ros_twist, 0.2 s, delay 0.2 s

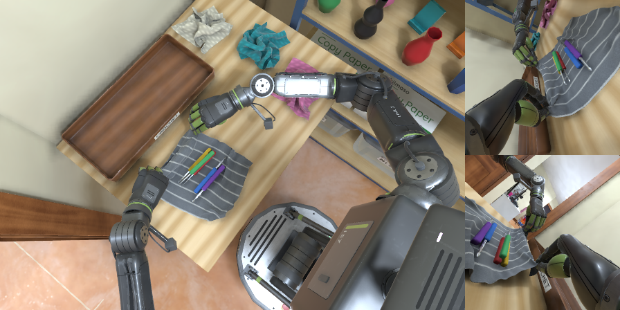R 550 -92 63, 43 51 -75, 16 77 62, 0, tips 14 43 125, 21 52 126, 5 48 126, -13 47 122, -28 49 110. L 557 103 62, 48 -7 -87, -5 99 -11, 0, tips 16 -42 123, 22 -55 125, 4 -54 125, -13 -50 122, -28 -52 110. Base. Camera 295 96 933, 14 -21 -97, -81 -59 1

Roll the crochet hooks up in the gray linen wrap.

right_twist: {linear: {x: 0.027, y: 0.000, z: -0.018}, angular: {x: 0.10, y: 0.13, z: 0.04}}
right_gripper: {position: 0.000}
right_thumb: {thumb_x: 0.000, thumb_y: 0.000, thumb_z: 0.000}
right_index: {index_x: 0.000, index_y: 0.000, index_z: 0.000}
right_middle: {middle_x: 0.000, middle_y: 0.000, middle_z: 0.000}
right_ring: {ring_x: 0.000, ring_y: 0.000, ring_z: 0.000}
right_little: {little_x: 0.000, little_y: 0.000, little_z: 0.000}
left_twist: {linear: {x: 0.027, y: 0.002, z: -0.019}, angular: {x: 0.00, y: 0.13, z: 0.00}}
left_gripper: {position: 0.000}
left_thumb: {thumb_x: 0.000, thumb_y: 0.000, thumb_z: 0.000}
left_index: {index_x: 0.000, index_y: 0.000, index_z: 0.000}
left_middle: {middle_x: 0.000, middle_y: 0.000, middle_z: 0.000}
left_ring: {ring_x: 0.000, ring_y: 0.000, ring_z: 0.000}
left_little: {little_x: 0.000, little_y: 0.000, little_z: 0.000}
cmd_vel: {linear: {x: 0.000, y: 0.000}, angular: {z: 0.00}}
